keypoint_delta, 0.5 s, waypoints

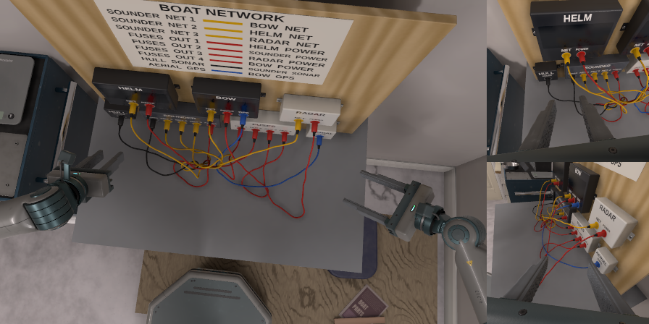R 291 1005 147, -68 58 45, 55 0 83, 74. L -336 995 227, 16 80 58, 99 -11 -11, 44. Base. Camera 1271, 0 98 21, 100 0 0

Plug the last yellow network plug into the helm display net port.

R500500500 L507491486478513496478499496 B499500500
